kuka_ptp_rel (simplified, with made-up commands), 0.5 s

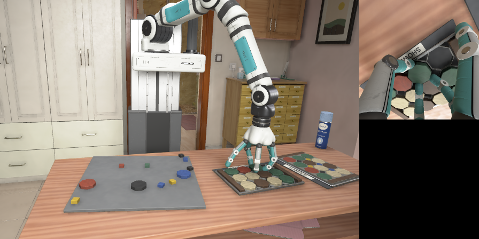R joints -36 66 84 0 30 23, 526 340 24, 0 0 -100, 97 23 0, 42, tips 0 -28 147, 96 -31 141, 17 24 146, -17 24 147, -96 -31 141. Torso joints 861. Base. Camera 1347 -52 412, -96 13 -26, 13 99 4

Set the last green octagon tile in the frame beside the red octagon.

PTP_REL {A1 -0.04, A2 0.12, A3 -0.09, A4 0.00, A5 -0.03, A6 0.05}
GRIP(46.6)
SET_thumb({thumb_x 0.0, thumb_y -6.5, thumb_z 1.9})
SET_middle({middle_x 4.1, middle_y 6.2, middle_z 1.5})
SET_ring({ring_x -4.1, ring_y 4.9, ring_z 1.6})
